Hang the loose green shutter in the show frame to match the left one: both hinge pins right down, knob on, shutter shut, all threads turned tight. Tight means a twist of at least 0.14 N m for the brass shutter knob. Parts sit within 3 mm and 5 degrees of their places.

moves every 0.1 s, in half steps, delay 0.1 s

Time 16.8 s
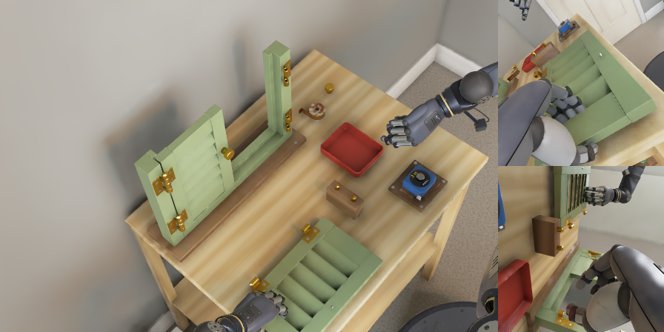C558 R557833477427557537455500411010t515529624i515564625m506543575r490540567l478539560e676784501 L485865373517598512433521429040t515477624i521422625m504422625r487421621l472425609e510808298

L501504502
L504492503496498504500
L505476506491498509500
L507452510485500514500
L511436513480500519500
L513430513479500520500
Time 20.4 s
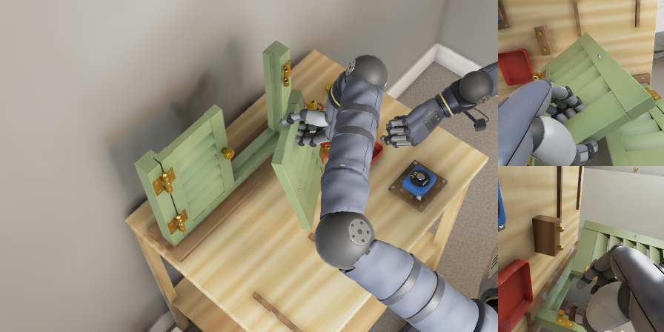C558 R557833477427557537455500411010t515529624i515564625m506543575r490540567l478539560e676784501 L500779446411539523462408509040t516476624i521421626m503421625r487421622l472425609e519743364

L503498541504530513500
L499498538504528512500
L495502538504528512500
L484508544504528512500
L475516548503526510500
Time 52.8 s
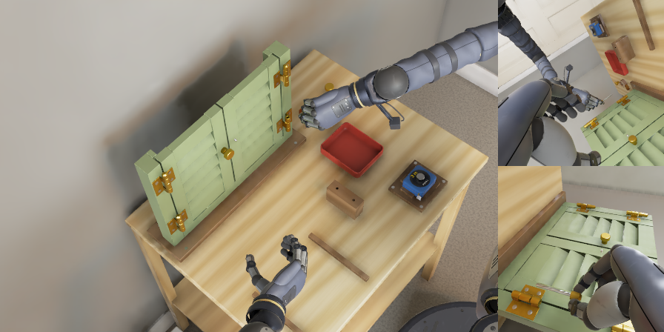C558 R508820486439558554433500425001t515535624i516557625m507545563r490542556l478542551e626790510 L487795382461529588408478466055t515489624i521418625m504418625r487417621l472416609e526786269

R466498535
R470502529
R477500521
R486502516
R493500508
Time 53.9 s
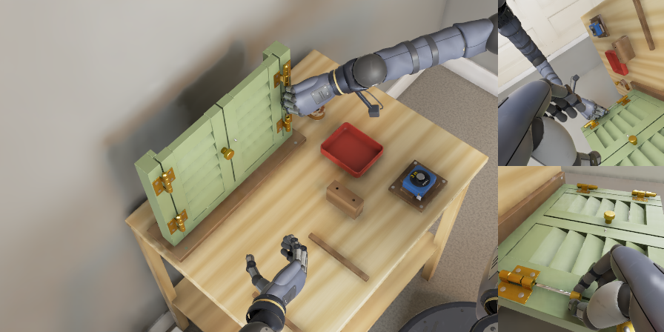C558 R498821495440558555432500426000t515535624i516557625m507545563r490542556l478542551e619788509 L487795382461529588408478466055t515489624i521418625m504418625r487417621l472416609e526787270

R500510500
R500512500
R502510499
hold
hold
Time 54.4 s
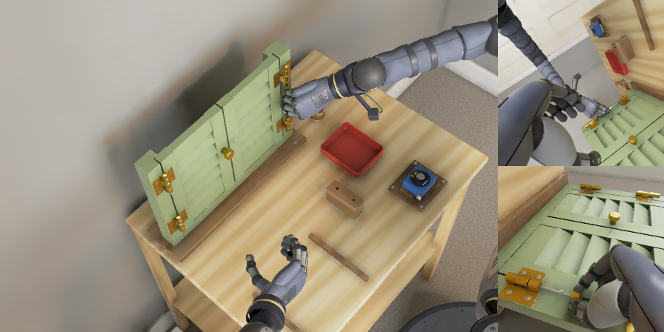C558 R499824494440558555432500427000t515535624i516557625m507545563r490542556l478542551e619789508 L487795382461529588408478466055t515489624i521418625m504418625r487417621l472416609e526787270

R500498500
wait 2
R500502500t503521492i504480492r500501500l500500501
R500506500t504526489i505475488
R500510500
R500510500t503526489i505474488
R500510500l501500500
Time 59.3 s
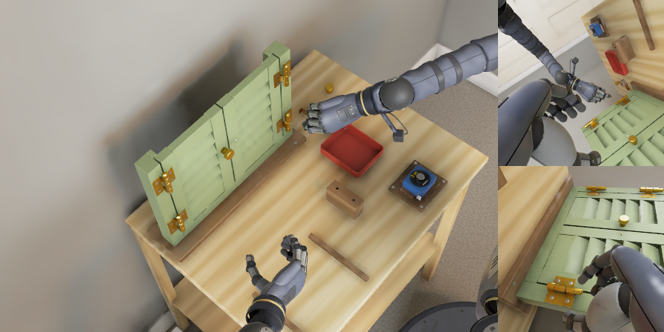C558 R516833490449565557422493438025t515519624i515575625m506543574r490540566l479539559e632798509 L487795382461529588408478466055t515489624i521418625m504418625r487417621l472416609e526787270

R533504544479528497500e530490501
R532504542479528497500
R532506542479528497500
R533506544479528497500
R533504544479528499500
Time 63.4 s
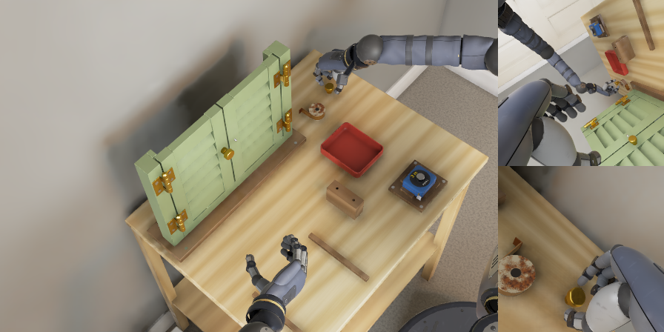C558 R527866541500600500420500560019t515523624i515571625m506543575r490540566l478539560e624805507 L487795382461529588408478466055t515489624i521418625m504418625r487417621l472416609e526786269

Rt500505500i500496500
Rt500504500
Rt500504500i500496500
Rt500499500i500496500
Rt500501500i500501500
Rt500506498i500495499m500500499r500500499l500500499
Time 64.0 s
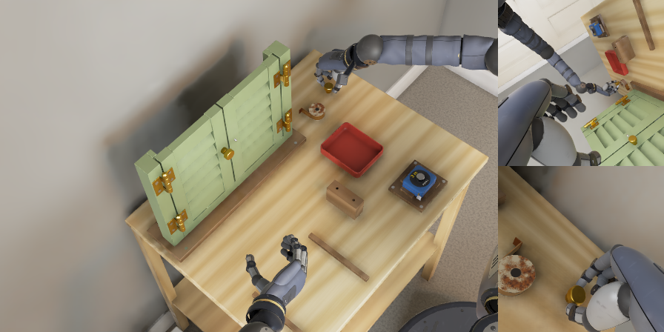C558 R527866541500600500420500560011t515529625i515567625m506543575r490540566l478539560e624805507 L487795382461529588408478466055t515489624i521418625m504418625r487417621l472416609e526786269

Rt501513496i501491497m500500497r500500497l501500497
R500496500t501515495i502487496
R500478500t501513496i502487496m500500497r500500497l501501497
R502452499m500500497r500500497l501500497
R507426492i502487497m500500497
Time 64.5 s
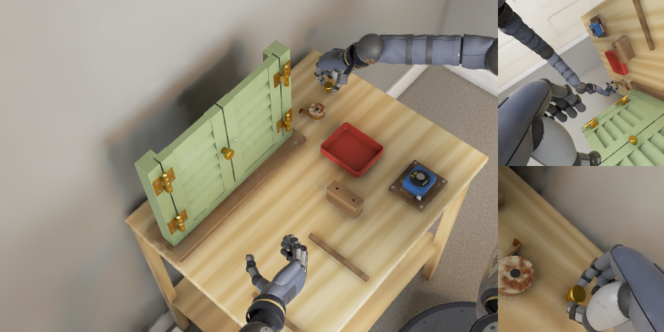C558 R527864541500600500420500560009t515531624i515566625m506544572r490540563l479539557e625804507 L487795382461529588408478466055t515489624i521418625m504418625r487417621l472416609e526786269

R513414480504498500500m500500497r500500497l500500498
R526424458508496503500m500500497r500500497l500500498
R542444437511496504500
R552458425513496504500m500500497r500501497l500501498
R555462417516496505500
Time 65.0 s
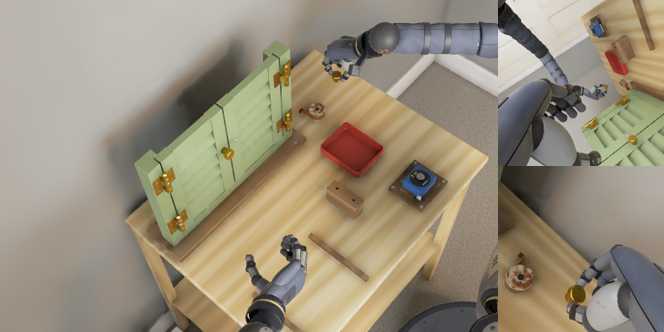C558 R533845532498600506419495558009t515531624i516566625m506544567r491540559l479539554e635798509 L487795382461529588408478466055t515489624i521418625m504418625r487417621l472416609e526786269

R544464413518494504500m500500497
R528464412521492505500m500501498r499501499l500501499
R503466416524492508500e496494502
R482466419528490511500
R467464420532488511500m500501499r500501499l500501499
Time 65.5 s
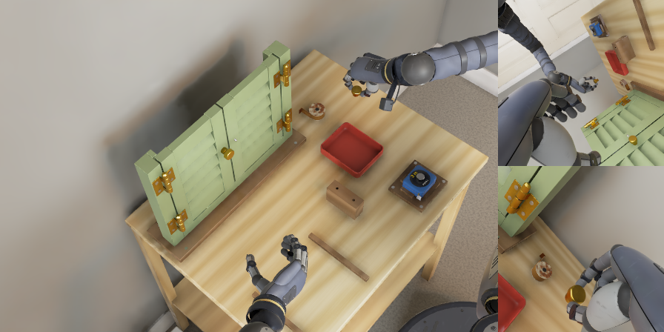C558 R542835510490596525416478550009t515531624i516566625m506544563r490542557l478541552e645795509 L487795382461529588408478466055t515489624i521418625m504418625r487417621l472416609e526786269

R461466421532490511500
R459466422532490511500
R459466422533488513500
R456470426534488514500e419518485
R454476429533490517500e419516480
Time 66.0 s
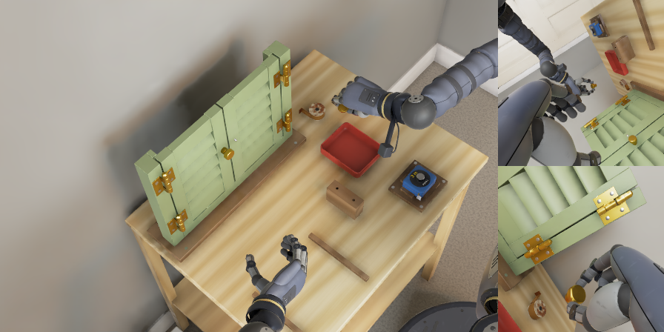C558 R531824489476582551416456531010t515531624i516566625m506545563r490542556l478542551e627801508 L487795382461529588408478466055t515489624i521418625m504418625r487417621l472416609e526786269

R450480436531490518500
R448486441528488520500
R450492445526488521500
R450494449525490523500e445520471
R448498454523490524500e450516471
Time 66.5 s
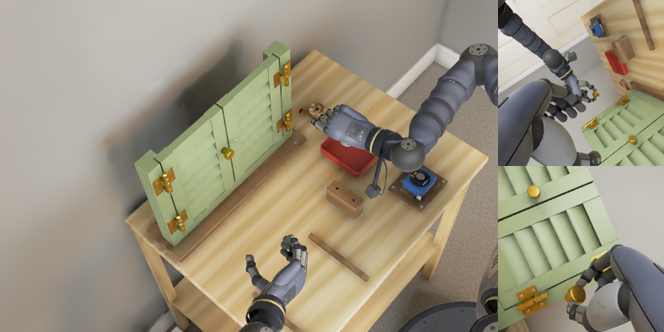C558 R517818472457559568423436507010t515531624i516566625m506545563r490542556l478542551e607806501 L487795382461529588408478466055t515489624i521418625m504418625r487417621l472416609e526786269

R445502458521488525500e459520471
R442506460522488527500e461520470
R441508462521488530500e460518469
R441508462521486530500
R441508462522486527500
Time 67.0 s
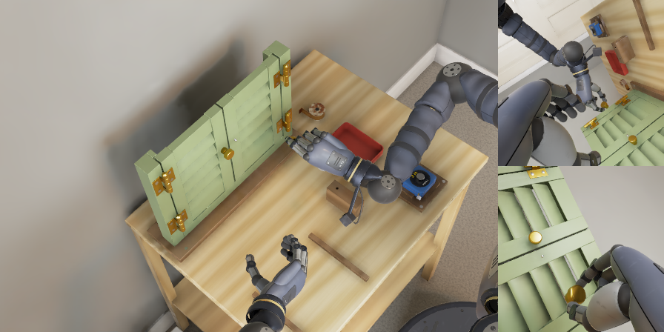C558 R500818461439530573442420485010t515531624i516566625m506545562r490542556l478542551e594811493 L487795382461529588408478466055t515489624i521418625m504418625r487417621l472416609e526786269

R442508469519488524500
R443506479515490521500
R440506501513492516500e468498471
R439504521508494512500e471490479
R450500529505496506500
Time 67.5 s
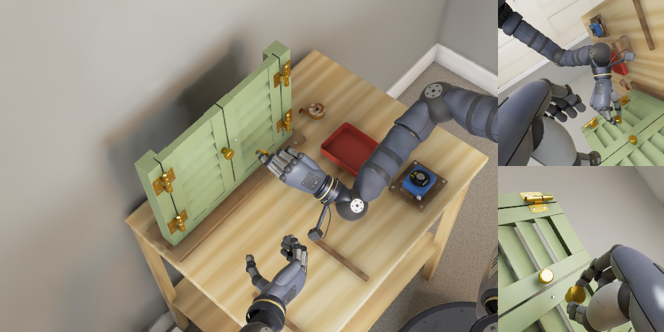C558 R483819455428504569463414466010t515531624i516566625m506545562r490542556l478542551e584815483 L487795382461529588408478466055t515489624i521418625m504418625r487417621l472416609e526786269

R465498529
R484496517
R496498506
hold
hold
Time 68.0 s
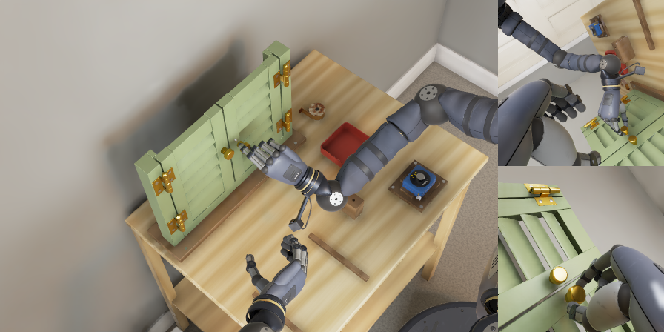C558 R475819460427500568466414463010t515531624i516566625m506545562r490542556l478542551e581813481 L487795382461529588408478466055t515489624i521418625m504418625r487417621l472416609e526786269

Ri501486496r500501500
R499500503
R498500505
R496498506
R496498506
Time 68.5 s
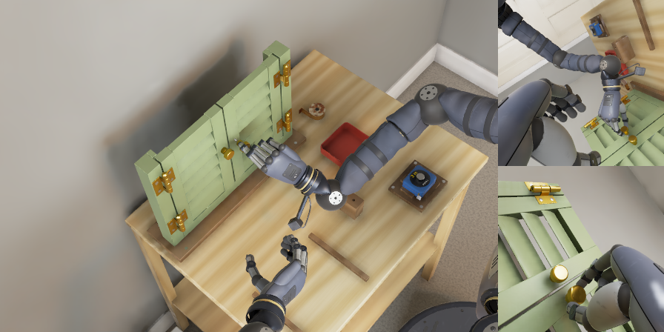C558 R474819461427500568466414463010t515531624i515566625m506545562r490543556l478542551e581813481 L487795382461529588408478466055t515489624i521418625m504418625r487417621l472416609e526786269

R496500504
R496500504
R496500504
R496500504
R496500504
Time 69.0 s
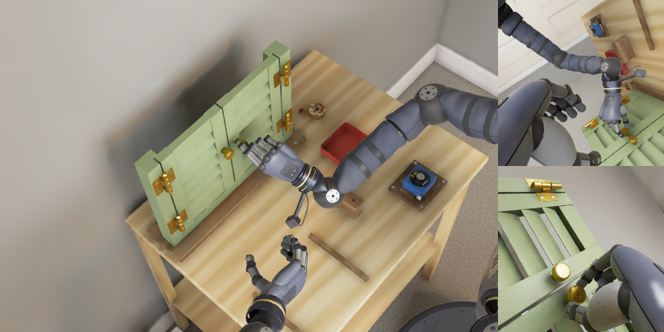C558 R473819462427500568466414463010t515531624i515566625m506545562r490543556l478542551e581813481 L487795382461529588408478466055t515489624i521418625m504418625r487417621l472416609e526786269

R496500504
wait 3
R501500502
hold
hold
Rt500507498i501493498m500500501r500500501l500500501
Rt500496500i500504500m500500502r500499502
Rt498495500i501505500m500500503l500499502
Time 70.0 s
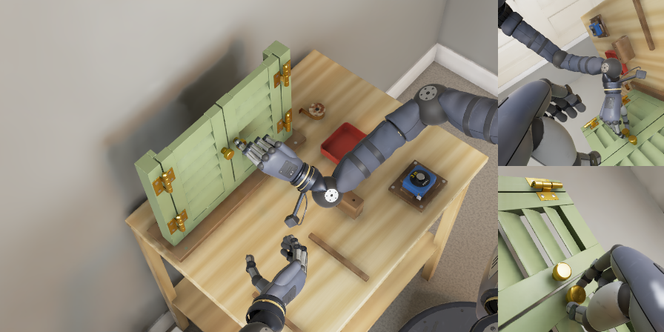C558 R472819462426500568466414463010t516531624i515566625m506545563r490543556l478542551e581813481 L487795382461529588408478466055t515489624i521418625m504418625r487417621l472416609e526786269

Rt493497500i506503500r500499502l501499502
Rt488501500i512498500m500500502r500500502l501499502
Rt485506500i514494500m500499502r500500502
Rt490508500i510493500r500500502l500500501
Rt499510500i502491499m500500502l500500501
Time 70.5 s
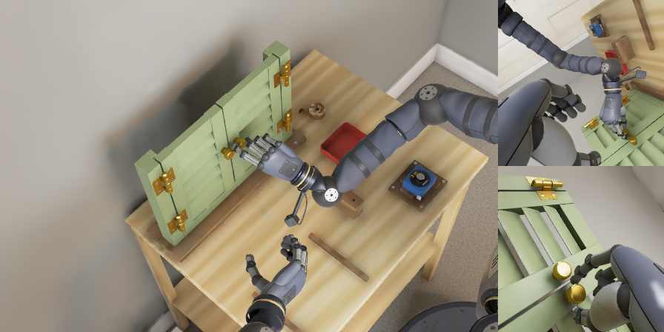C558 R472819463427500568466414463011t502530624i528566625m506545567r490542560l479541554e581813481 L487795382461529588408478466055t515489624i521418625m504418625r487417621l472416609e526786269

Rt508514498i495487497
Rt512515497i493485495r500500501
Rt512509499i494488497l500500501
Ri494489496m500500501
Rt513509498
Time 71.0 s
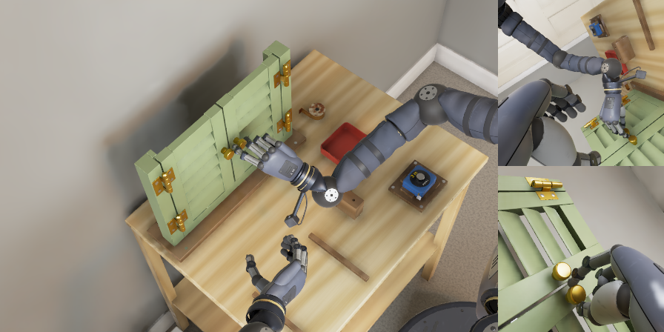C558 R472819463427500568466414463001t503537624i528561625m506545568r490542561l478541555e581813481 L487795382461529588408478466055t515489624i521418625m504418625r487417621l472416609e526786269

Rt512510497i493488495
Rt513511496
Rt513512495i494487495
Rt513513495i495486495
Ri495485495r500500501
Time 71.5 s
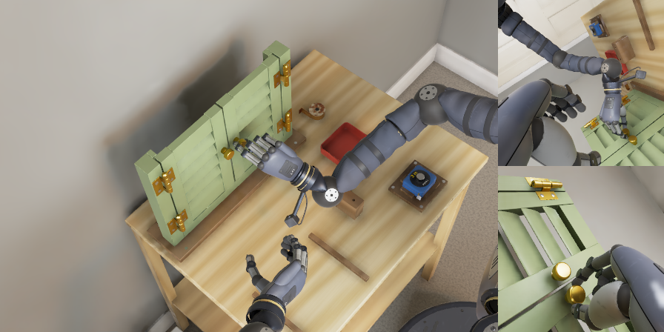C558 R473819463427500568466414463008t509532624i521565626m506545569r490542561l478541555e581813481 L487795382461529588408478466055t515489624i521418625m504418625r487417621l472416609e526786269

Rt509516495
Rt502499500i497501500
Rt501496500i500504500
Rt499495499i500504499
Rt496497499i505502499
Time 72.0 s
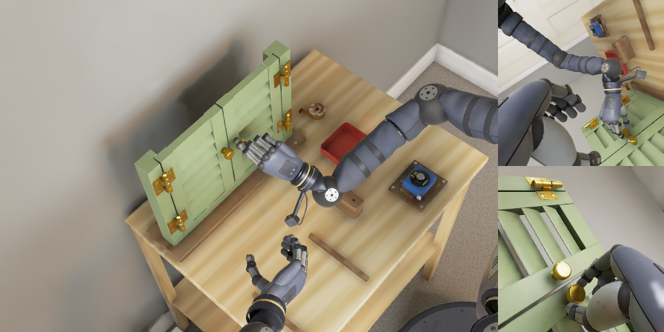C558 R473819463427500568466414463013t516529625i515568625m506545569r490542562l478541555e581813481 L487795382461529588408478466055t515489624i521418625m504418625r487417621l472416609e526786269

Rt490500500i510499500
Rt486505500i514496500
Rt487507500i512494500
Rt495509500i505492500
Rt504512499i497488498
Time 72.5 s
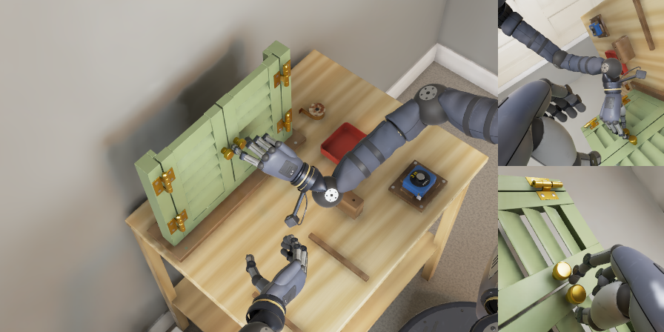C558 R472819463427500568466414463009t500531624i530565625m506545569r490542562l478541555e581813481 L487795382461529588408478466055t515489624i521418625m504418625r487417621l472416609e526786269

Rt511515498i493485496
Rt513510499
Ri494489496
Rt512509498i494489496
Rt512510497
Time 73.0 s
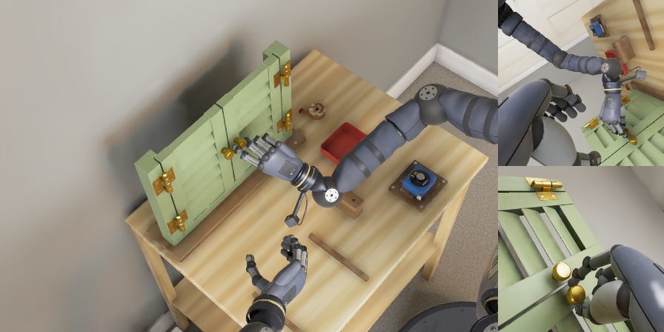C558 R473819463427500568466414463002t504536625i527562625m506545569r490542562l478541555e581813481 L487795382461529588408478466055t515489624i521418625m504418625r487417621l472416609e526786269

Rt513511496i494488495
Rt513512495i494487495
Rt513513495i494487495
Rt512514495i495486495
hold
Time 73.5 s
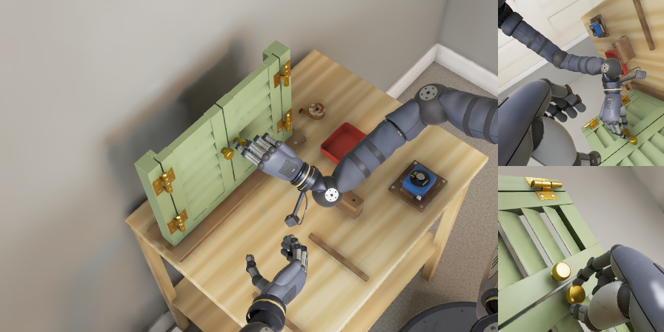C558 R473819463427500568466414463008t511532624i520565625m506545569r490542562l478541555e581813481 L487795382461529588408478466055t515489624i521418625m504418625r487417621l472416609e526786269

Rt504499500i496500500
Rt502497500i498503500
Rt501495500i499505500
Rt498497499i502503499
Rt492499500i507501500
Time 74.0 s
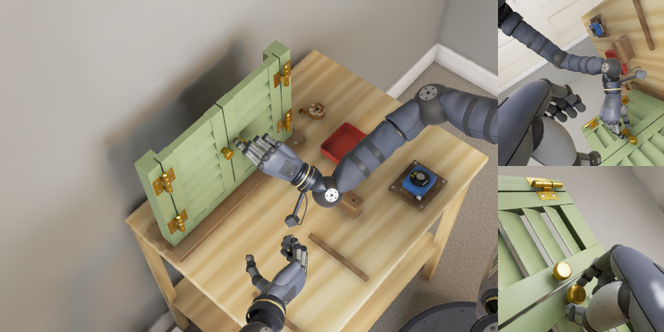C558 R472819463427500568466414463015t516528624i515569625m506545569r490542562l478541555e581813481 L487795382461529588408478466055t515489624i521418625m504418625r487417621l472416609e526786269

Rt487503500i513497500
Rt486507500i514494500
Rt491508500i508492500
Rt500511499i500490499
Rt509514498i494486497
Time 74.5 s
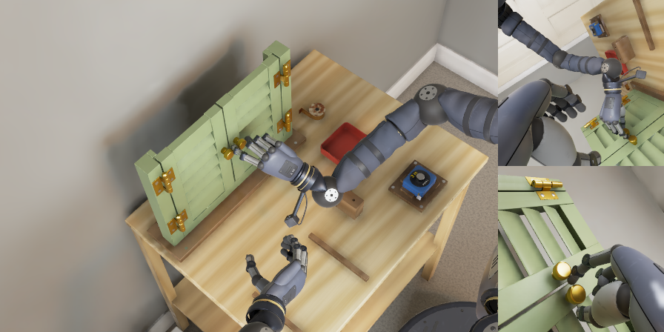C558 R472819463427500568466414463006t500533624i530563625m506545569r490542562l478541555e581813481 L487795382461529588408478466055t515489624i521418625m504418625r487417621l472416609e526786269

Rt512515497i493485495
Rt512508499i494489496
Rt512508498i494489496
Rt513509498
Rt513510497i494488495
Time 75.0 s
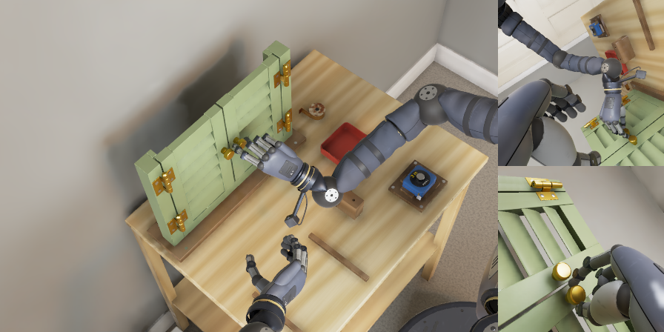C558 R472819463427500568466414463003t504536624i527562626m506545569r490542562l478541555e581813481 L487795382461529588408478466055t515489624i521418625m504418625r487417621l472416609e526786269

Rt513511496i494488495
Rt513512495i493487494
Rt512514495i494486495
Rt511515495
hold
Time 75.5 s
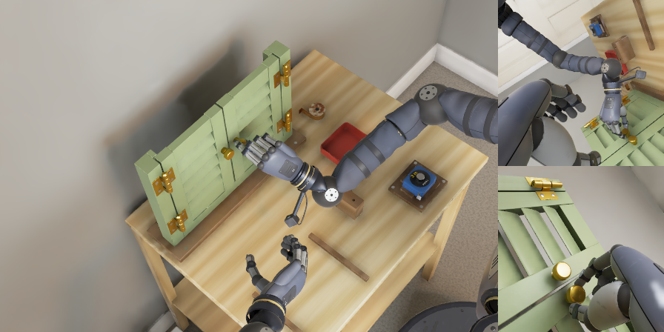C558 R472819463427500568466414463009t512532624i517565625m506545569r490542562l478541555e581813481 L487795382461529588408478466055t515489624i521418625m504418625r487417621l472416609e526786269

Rt503498500i499501500
Rt501495500i499504500
Rt499495500i500504500
Rt495497500i505502500
Rt489501500i511498500
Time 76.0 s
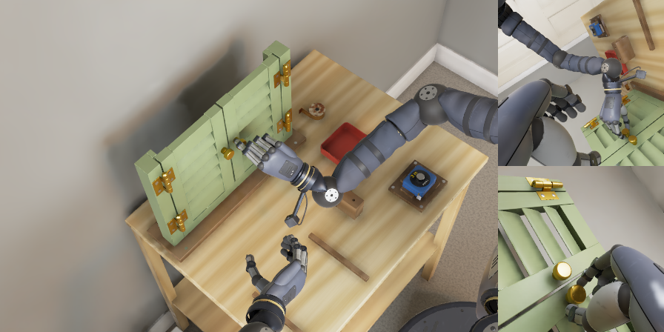C558 R472819463427500568466414463015t515527624i515570625m506545569r490542562l478541555e581813481 L487795382461529588408478466055t515489624i521418625m504418625r487417621l472416609e526786269

Rt485506500i514495500
Rt489508499i511493499
Rt497510499i504491499
Rt506513498i496488497
Rt511515498i493485496
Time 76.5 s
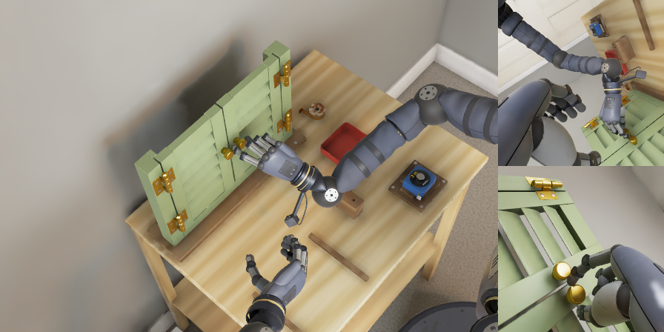C558 R472819463427500568466414463003t501536624i530562625m506545569r490542562l478541555e581813481 L487795382461529588408478466055t515489624i521418625m504418625r487417621l472416609e526786269

Rt512509499i493488497
Rt512508499
Rt513509498i494489496
Rt513510497i494488495
Rt513511496i494488495
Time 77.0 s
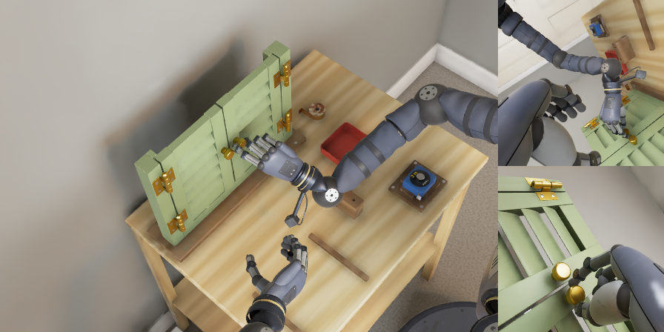C558 R473819462426500568466414463004t505535624i526562626m506545569r490542562l478541555e581813481 L487795382461529588408478466055t515489624i521418625m504418625r487417621l472416609e526786269

Rt513512495i494487494
Ri494486495
Rt511515495
Ri498485495
Rt503499500i498500500
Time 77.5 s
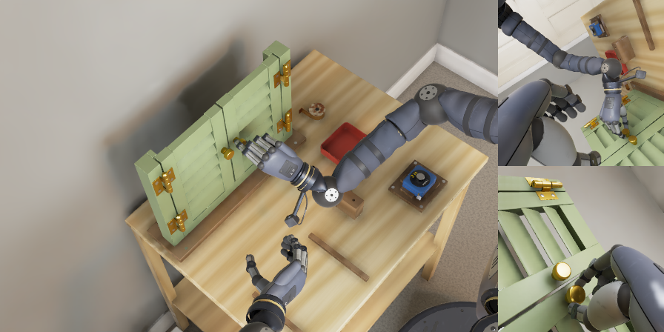C558 R473819463427500568466414463009t514531624i517566625m506545569r490542562l478541555e581813481 L487795382461529588408478466055t515489624i521418625m504418625r487417621l472416609e526786269

Rt501496500i498503500
Rt500495500i499504500
Rt497497499i503503499
Rt491500499i509500499
Rt486504500i513496500
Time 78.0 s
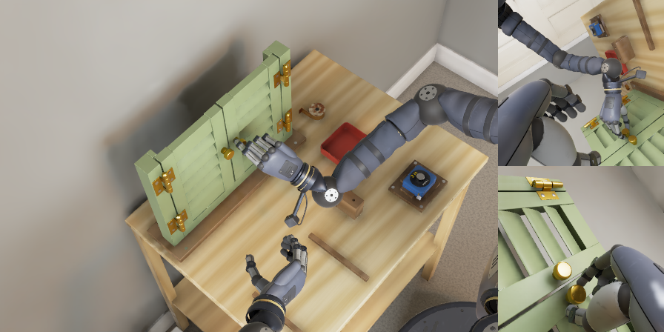C558 R472819463427500568466414463016t514527624i517570625m506545569r490542562l478541555e581813481 L487795382461529588408478466055t515489624i521418625m504418625r487417621l472416609e526786269

Rt486507500i513494500
Rt493508500i507492500
Rt503512499i499489498
Rt511515498i494486496
Rt512514497i493485495
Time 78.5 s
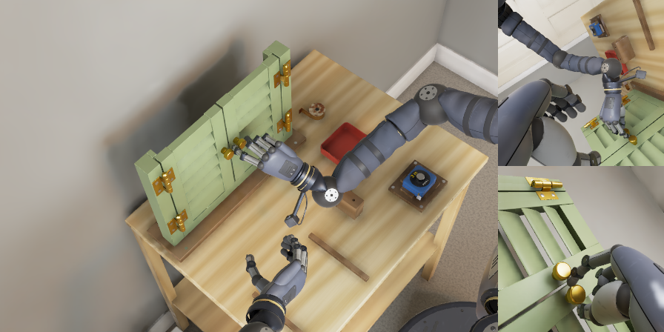C558 R472819463427500568466414463001t502537624i529561625m506545569r490542562l478541555e581813481 L487795382461529588408478466055t515489624i521418625m504418625r487417621l472416609e526786269

Rt512508499i494489497
Ri494489496
Rt513509498i493489496
Rt513510496i493488495
Rt513511496
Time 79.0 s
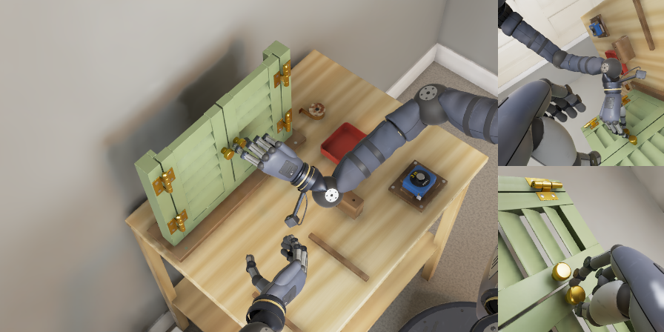C558 R473819462426500568466414463004t505535625i525563626m506545569r490542562l478541555e581813481 L487795382461529588408478466055t515489624i521418625m504418625r487417621l472416609e526786269

Rt513513495i495487495
Ri496486495
Rt510515495i496485495
Rt509516494
Rt502498500i497502500
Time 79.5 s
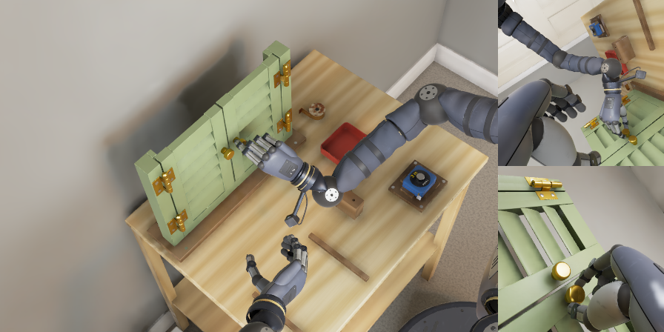C558 R473819463427500568466414463009t514531625i516565625m506545569r490542562l478541555e581813481 L487795382461529588408478466055t515489624i521418625m504418625r487417621l472416609e526786269

Rt501495500i499505500
Rt498495500i501505500
Rt494498500i507502500
Rt488502500i512498500
Rt485506500i514494500
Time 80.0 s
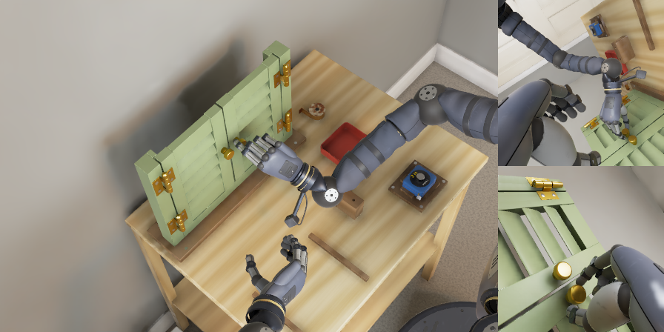C558 R472819463427500568466414463016t512527624i519570625m506545569r490542562l478541555e581813481 L487795382461529588408478466055t515489624i521418625m504418625r487417621l472416609e526786269

Rt489508499i509492499
Rt499510499i502490499
Rt508514498i495487497
Rt512515498i493485496
Rt512509499i494489496
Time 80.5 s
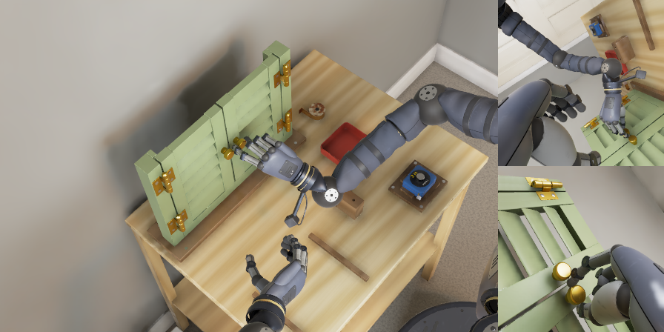C558 R472819463427500568466414463001t502537624i529560625m506545569r490542562l478541555e581813481 L487795382461529588408478466055t515489624i521418625m504418625r487417621l472416609e526786269

Ri494489496
Rt513509498
Rt513510496i494489495
Rt513511496i494488495
Rt513512495i494487495
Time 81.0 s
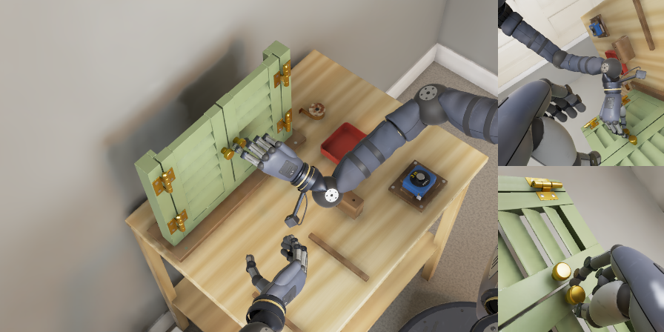C558 R473819463427500568466414463005t506534624i525563625m506545569r490542562l478541555e581813481 L487795382461529588408478466055t515489624i521418625m504418625r487417621l472416609e526786269

Rt512514495i494486495
Rt511515495
Ri497485495
Rt503499500i498501500
Rt501496500i499504500
